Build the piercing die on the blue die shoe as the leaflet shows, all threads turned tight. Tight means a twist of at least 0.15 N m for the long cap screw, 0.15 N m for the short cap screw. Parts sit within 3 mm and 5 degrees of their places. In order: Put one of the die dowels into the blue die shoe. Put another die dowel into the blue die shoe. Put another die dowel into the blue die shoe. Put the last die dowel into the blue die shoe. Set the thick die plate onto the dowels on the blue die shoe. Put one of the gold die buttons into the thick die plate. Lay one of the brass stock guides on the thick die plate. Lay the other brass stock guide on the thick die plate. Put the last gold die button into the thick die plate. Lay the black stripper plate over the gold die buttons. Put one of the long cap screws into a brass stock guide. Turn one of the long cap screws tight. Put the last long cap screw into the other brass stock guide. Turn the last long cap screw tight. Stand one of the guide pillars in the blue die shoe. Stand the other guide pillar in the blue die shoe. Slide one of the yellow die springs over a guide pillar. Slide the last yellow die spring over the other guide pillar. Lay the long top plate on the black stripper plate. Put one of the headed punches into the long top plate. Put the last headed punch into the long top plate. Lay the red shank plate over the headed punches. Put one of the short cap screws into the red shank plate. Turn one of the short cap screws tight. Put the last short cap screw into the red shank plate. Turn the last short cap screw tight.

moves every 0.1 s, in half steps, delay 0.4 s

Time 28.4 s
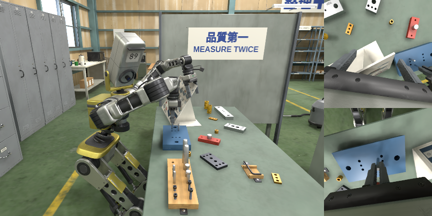C516 R514603522500600500503500600009e494543454 L550576566525595484448500415110e498542634

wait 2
R500504500
R500510500
R500512500499500499500
R500510500
R500510500
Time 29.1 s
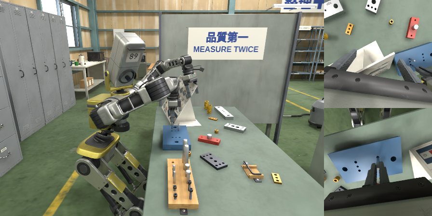C516 R514603524500600500503500600009e495543455 L550576566525595484448500415110e498542634

R500512500
R500512500
R500512500
R500512500
R500510500
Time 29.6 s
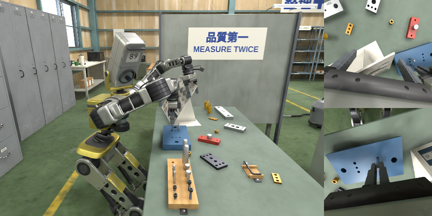C516 R514606524501600500503500600009e495544455 L550576566525595484448500415110e498542634

R500510500
R500512500
R500512500
R500510500
hold
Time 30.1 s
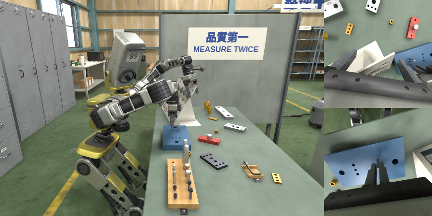C516 R514610524501600500503500600009e496545455 L550576566525595484448500415110e498542634

hold
R501502499500500500514
hold
R500500500
hold
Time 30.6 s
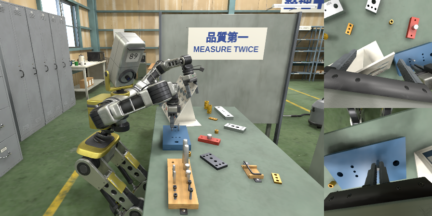C516 R514612524501600500503500600009e497546455 L550576566525595484448500415110e498542634

R500494500
R500486500
R500474500
R500464500
R497462492500504500500
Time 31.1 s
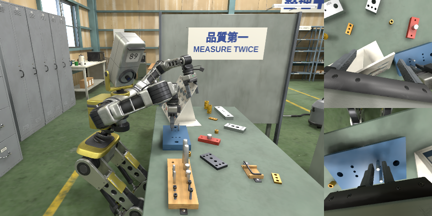C516 R514611524501600500503500600023e497546455 L550576566525595484448500415110e498542634

R487472469500514500500e479478473
R479480449500524500500
R474480436500530500500
R473480429499534501500
R471482428499534501500
